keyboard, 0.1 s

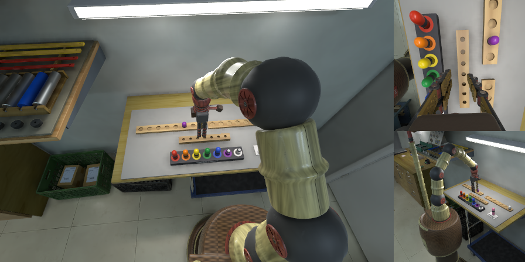R 24 729 487, 1 100 -1, -9 1 100, 38. Camera 861, 0 83 55, 100 0 0

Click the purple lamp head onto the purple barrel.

> a15 f6 w15
